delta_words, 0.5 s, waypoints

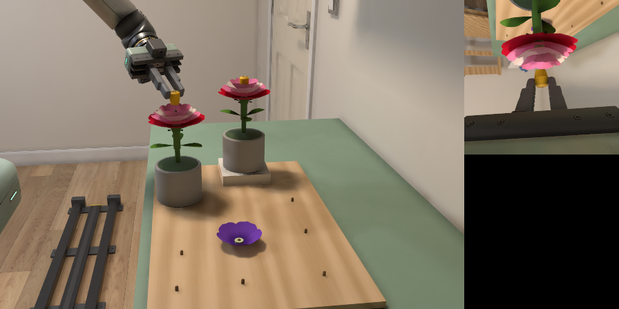R -120 246 960, 48 48 -74, 84 0 54, 19. Base. Camera 1275, 0 37 93, 100 0 0

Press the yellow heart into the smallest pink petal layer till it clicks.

R down 8 tipaway 0 close 19 B500500500
